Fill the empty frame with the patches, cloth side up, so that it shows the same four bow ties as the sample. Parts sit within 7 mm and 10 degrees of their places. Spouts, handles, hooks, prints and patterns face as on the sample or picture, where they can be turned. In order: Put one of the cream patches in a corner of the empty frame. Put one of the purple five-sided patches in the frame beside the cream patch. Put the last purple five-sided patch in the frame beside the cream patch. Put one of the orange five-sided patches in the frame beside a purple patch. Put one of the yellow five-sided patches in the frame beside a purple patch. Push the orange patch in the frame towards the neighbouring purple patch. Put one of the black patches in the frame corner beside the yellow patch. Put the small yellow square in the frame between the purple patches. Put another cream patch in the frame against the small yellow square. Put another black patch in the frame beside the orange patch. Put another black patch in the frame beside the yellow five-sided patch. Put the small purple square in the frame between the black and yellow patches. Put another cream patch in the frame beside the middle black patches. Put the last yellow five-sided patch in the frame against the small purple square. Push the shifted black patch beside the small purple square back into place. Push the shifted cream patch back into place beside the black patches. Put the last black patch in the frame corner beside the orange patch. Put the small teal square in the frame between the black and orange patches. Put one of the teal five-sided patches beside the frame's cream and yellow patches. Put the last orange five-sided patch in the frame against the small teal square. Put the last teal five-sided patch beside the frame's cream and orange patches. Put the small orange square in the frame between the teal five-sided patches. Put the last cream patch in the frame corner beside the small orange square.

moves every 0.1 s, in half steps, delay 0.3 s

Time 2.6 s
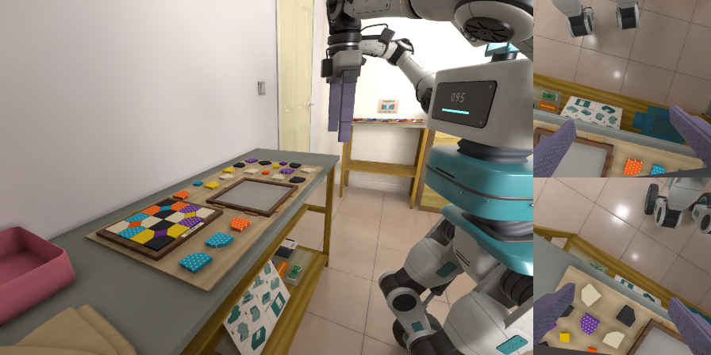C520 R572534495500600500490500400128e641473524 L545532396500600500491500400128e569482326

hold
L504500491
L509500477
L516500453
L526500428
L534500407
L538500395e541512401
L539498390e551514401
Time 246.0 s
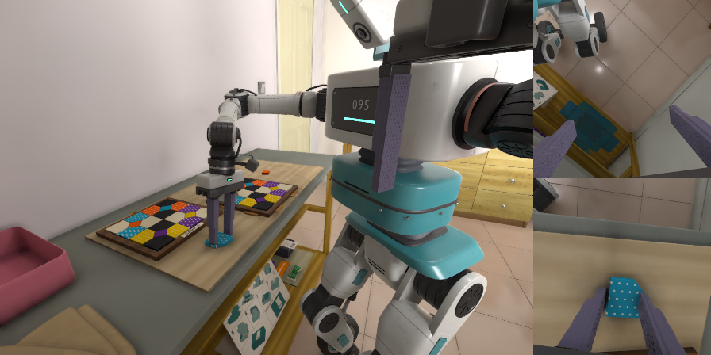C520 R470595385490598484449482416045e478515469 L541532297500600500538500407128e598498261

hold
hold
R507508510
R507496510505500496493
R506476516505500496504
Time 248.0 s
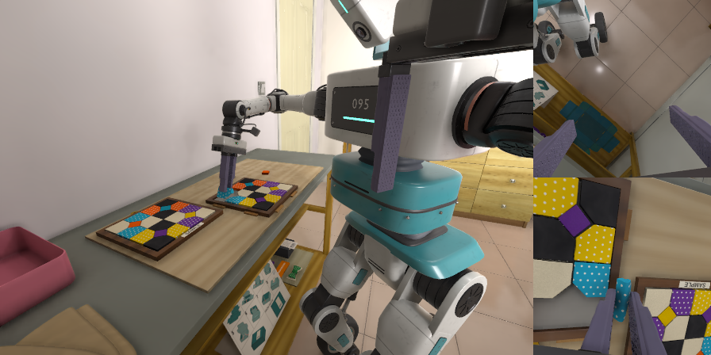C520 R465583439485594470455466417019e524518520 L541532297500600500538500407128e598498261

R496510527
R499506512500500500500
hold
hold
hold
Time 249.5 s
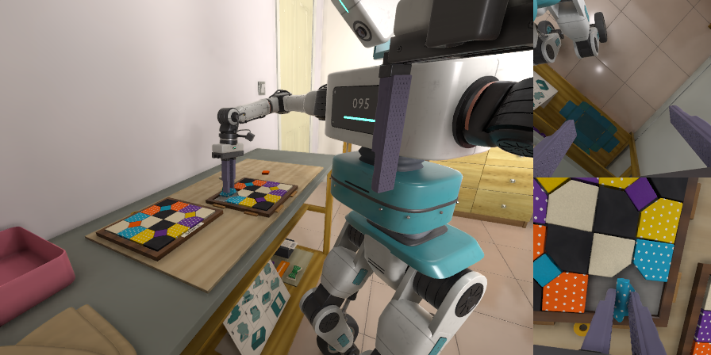C520 R464593455496600491454490412018e516517517 L541532297500600500538500407128e598498261

R500500500500500500540
R500500500500500500540
R500500500500500500540
R500500500500500500537
hold
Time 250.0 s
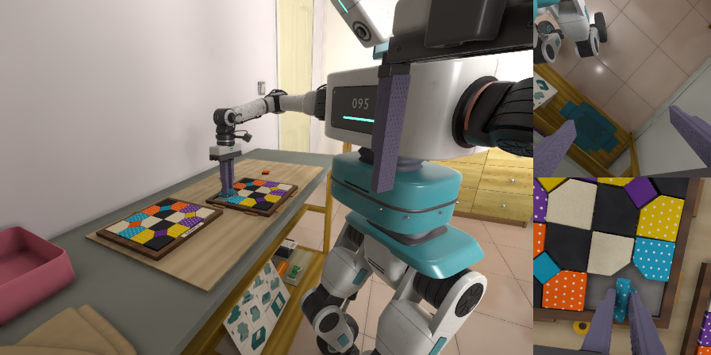C520 R464593455496600492453491412020e516517517 L541532297500600500538500407128e598498261

hold
hold
hold
hold
R500498500501500498500
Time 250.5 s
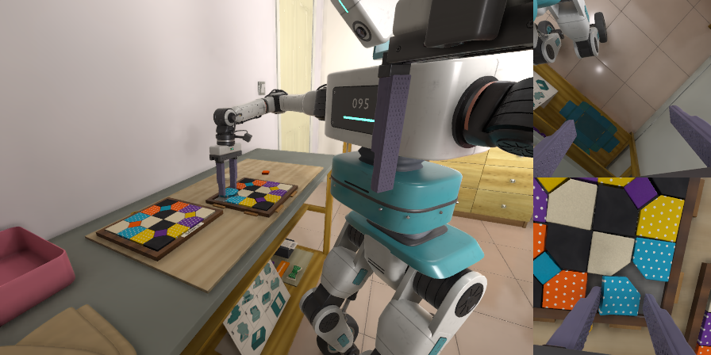C520 R464592455496600492453491412068e516517517 L541532297500600500538500407128e598498261

R502488504509500494500
R504478505516500492500
R502484504
R499494502504500498500
hold
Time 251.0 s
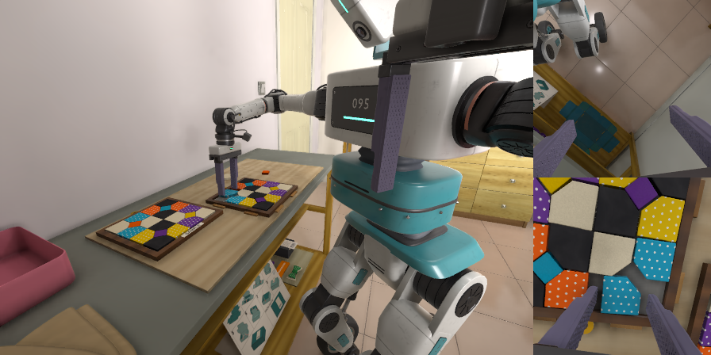C520 R465590456500600498453498412068e513516515 L541532297500600500538500407128e598498261

R500500500
R502500504503500500500
R514498525511500495500
R525496545517500493500
R524504546517500493500
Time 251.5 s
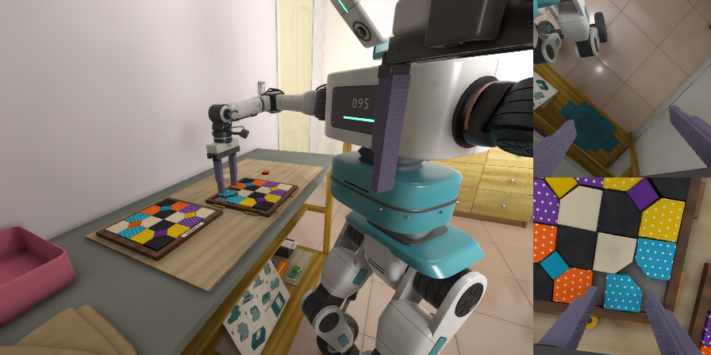C520 R465589456501600500453501412068e511516514 L541532297500600500538500407128e598498261

R518516533513500492500
R510518517508500496500
R503514507
R504506505
R508504513501502498500
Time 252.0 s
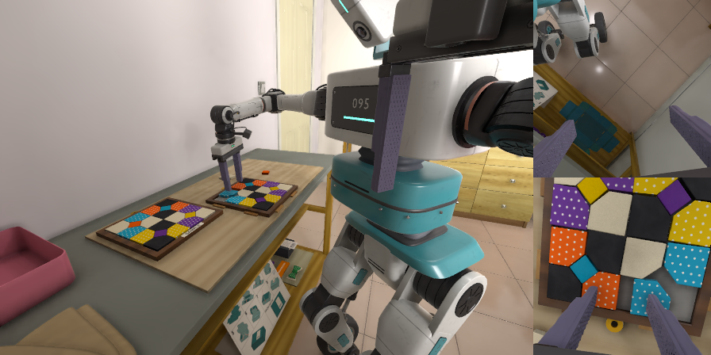C520 R470591465507599513454515413068e512517515 L541532297500600500538500407128e598498261

R510504517501504498500
R512504518501504498500
R511504515501504498500
R506504512
R503502507
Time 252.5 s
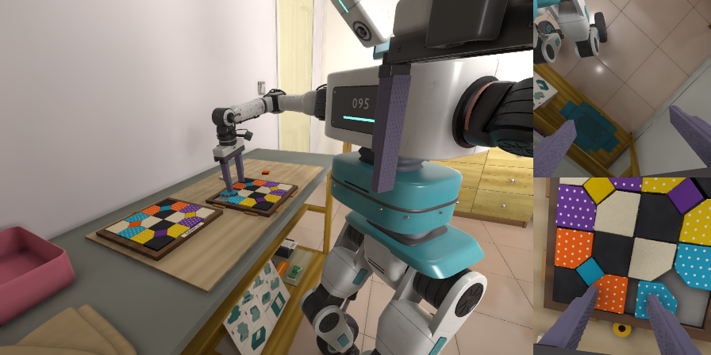C520 R471592468507599513452514413068e515517516 L541532297500600500538500407128e598498261

R502498504
R498492499499500502500
R496484492495500504500
R492482484492500504500
R488486479491500506500
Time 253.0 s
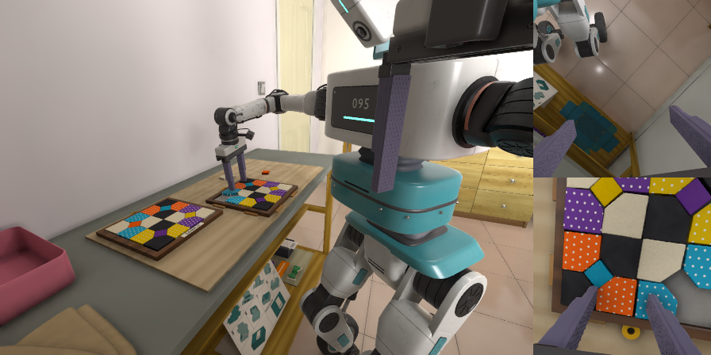C520 R472591470507599513451515414068e517517517 L541532297500600500538500407128e598498261

R490492483
R497498493497500500500
R498500499
hold
R500498503500502500461
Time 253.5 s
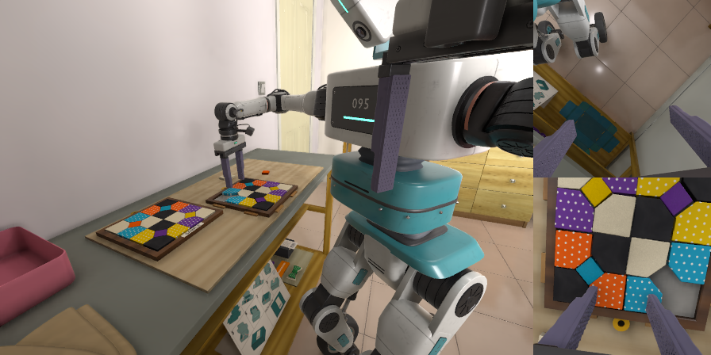C520 R470588466503600507451508413068e518517517 L541532297500600500538500407128e598498261

R506492512501508498500
R514484525503518500500
R526480546504534498500
R537482565506548495500
R542488579506556492500
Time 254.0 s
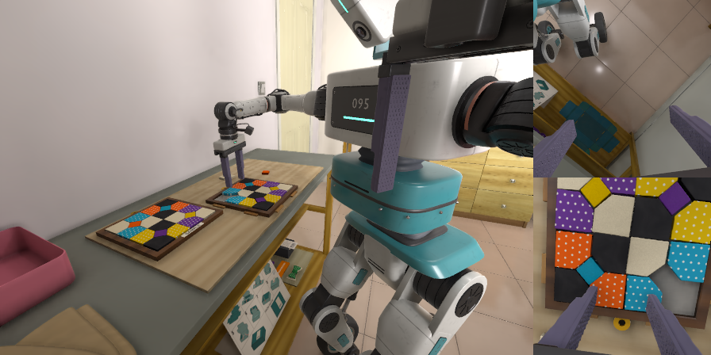C520 R471587468505600507447508416049e520517519 L541532297500600500538500407128e598498261

R546492587506562492500e568518519
R550496589506564492500
R549500586504564491500
R549504586504564488500e562496510
R548510588504564488500e560474508
